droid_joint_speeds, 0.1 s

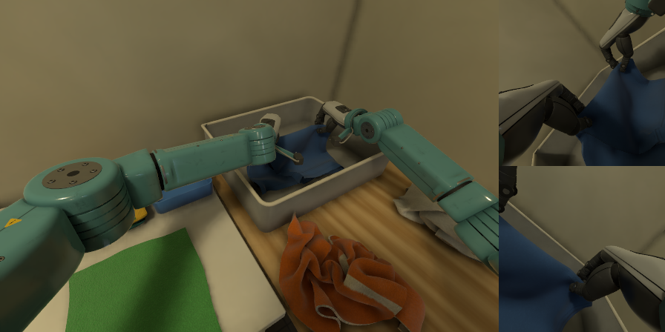R joints 68 35 -43 66 46 -31 9, 777 -295 132, 52 10 -85, 83 16 53, 1, tips 20 35 124, 21 53 126, 5 50 125. L joints 92 -7 -92 56 18 -49 77, 709 -126 135, 48 -14 -87, -83 24 -50, 3, tips 15 -36 124, 19 -55 126, 2 -53 126. Torso joints 221. Base. Head -6 41. Camera 189 -9 502, 75 -8 -66, -10 -99 0

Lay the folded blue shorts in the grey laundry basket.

[0.04, -0.35, -0.02, -0.61, -0.12, 0.45, -0.11, 1.00, 0.000, 0.000, 0.000, 0.000, 0.000, 0.000, 0.000, 0.000, 0.000, -0.14, -0.15, -0.01, -0.64, -0.09, 0.52, -0.06, 1.00, 0.000, 0.000, 0.000, 0.000, 0.000, 0.000, 0.000, 0.000, 0.000, 0.000, 0.000, 0.000, 0.00, 0.00, 0.00]
